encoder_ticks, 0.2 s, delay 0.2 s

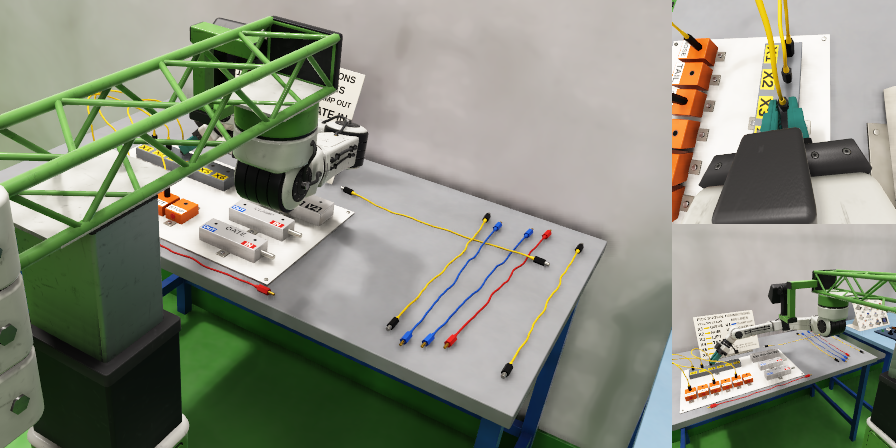R joints -2 76 -92 89 87 -40 -16, 744 548 914, -15 74 -66, 98 20 1, 15. Torso joints 390. Base. Camera -639 -631 1813, 76 39 -53, 50 -86 8
2021,2907,1000,3057,3039,1597,1868,15,390,0,0,2048

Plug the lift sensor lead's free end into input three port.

2017,2893,993,3044,3030,1603,1858,0,390,0,0,2048
